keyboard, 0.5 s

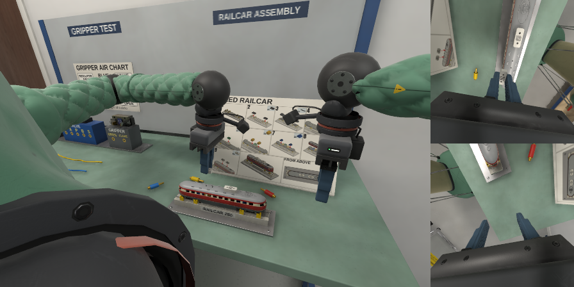R 216 252 343, 0 100 0, 48 0 88, 60. L -32 278 478, -10 99 5, -41 1 -91, 13. Base. Camera 405, -1 40 92, 100 3 0

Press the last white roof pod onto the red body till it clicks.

L> d5 f18 s19 q4 x6
